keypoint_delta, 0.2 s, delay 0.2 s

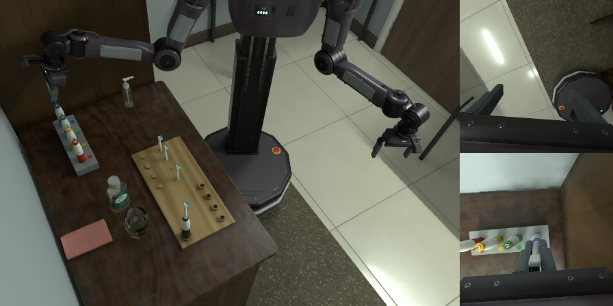R -541 1065 999, -23 96 -15, -53 0 85, 11. L 660 1149 869, 0 100 0, -100 0 -4, 110. Base. Camera 1256, 6 80 59, 100 -7 0

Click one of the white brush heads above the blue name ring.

R502499500493501509505501490 L500500500500500500500500500 B500500500
